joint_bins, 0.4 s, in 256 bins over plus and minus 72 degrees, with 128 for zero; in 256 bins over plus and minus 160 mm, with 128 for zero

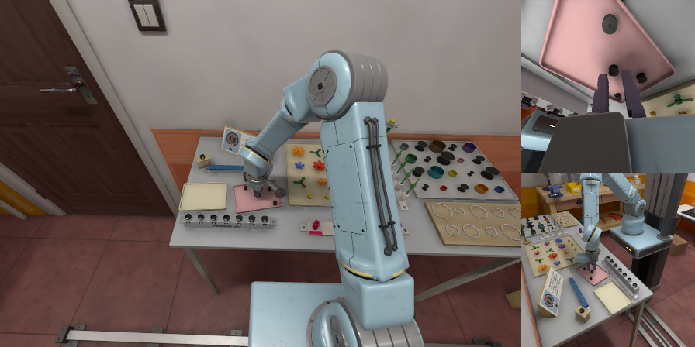R joints -9 44 24 115 -45 33 -12, 471 208 34, 0 0 -100, 90 -44 0, 18. Torso joints 495. Base. Camera 16 186 697, 63 1 -77, 2 -100 0

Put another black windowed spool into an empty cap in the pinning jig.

127 129 127 128 128 126 129 64 128 128 128 128
